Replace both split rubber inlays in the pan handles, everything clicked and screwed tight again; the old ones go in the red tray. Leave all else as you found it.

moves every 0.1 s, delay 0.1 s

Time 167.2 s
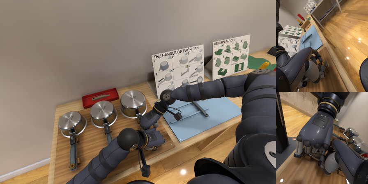C546 R515646311503597475408493462000t518538604i519554606m507543571r490541563l479539557e603565319 L521646297504600509407507463007t517469607i519439608m507455563r490457556l478458551e437631244 E477546

L499499499505500502500t500501500i500498500m500501505r500501502l500501501
Rm500500502 L499500499503500501500t500499500m500501506r500502506l501502505
Rm500500502r500500502l500500501 Li499500500m500500506r500501504l501503505
Lm500500506r500501503l501502505
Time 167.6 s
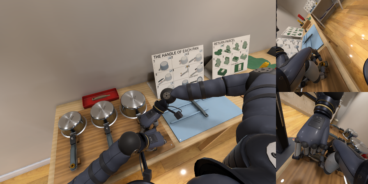C546 R515644312503597475408493463000t518537606i519557608m507543573r490541565l479539559e603564319 L521646298502599515408507462010t517471607i518436608m507456567r490458558l478459552e437631243 E477546

R500500500 Lm500500505r500500502l500500503
L500501499l500500503
L501501499501500500500r500500502
Lm499500501r500500502
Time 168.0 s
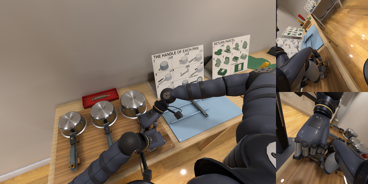C546 R515644312503597475408493463000t518537606i519557608m507543574r490540566l479539560e603564319 L521646297502599515408507462010t517470607i518436608m507456573r490459562l478461558e437631243 E477546

Lr500500502
Lm500500501r500500502
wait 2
Lr500501501
L500501499
hold
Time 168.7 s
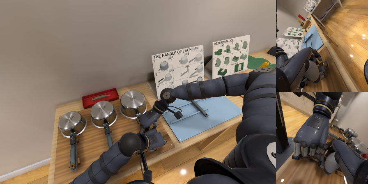C546 R515644312503597475408493463000t518537606i519557608m507543574r490540566l479539560e603564319 L521646297502599516408508462009t517470607i518436608m507457574r490459565l478461559e437631243 E477546

hold
Lt500498500i500502500
Lt500495500i501505500
Li501505500
Li501505500
